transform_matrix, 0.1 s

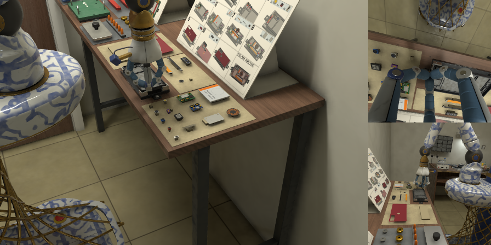R 378 -70 838, 0 -1 -100, 29 96 -1, 4, tips 0 -9 133, 9 5 133, -9 5 133. Base. Camera 36 -980 1436, 36 72 -60, 89 -45 -2
matrix: -0.957 0.289 0.003 0.378 0.289 0.957 -0.014 -0.070 -0.007 -0.012 -1.000 0.838; gripper: 0.004; thumb: 0.000 -0.009 0.133; index: 0.009 0.005 0.133; middle: -0.009 0.005 0.133
base: 0.000 0.000 0.000

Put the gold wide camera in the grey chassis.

matrix: -0.959 0.283 0.003 0.392 0.283 0.959 -0.005 -0.023 -0.004 -0.003 -1.000 0.839; gripper: 0.000; thumb: 0.000 -0.003 0.128; index: -0.002 -0.001 0.124; middle: 0.002 -0.002 0.124
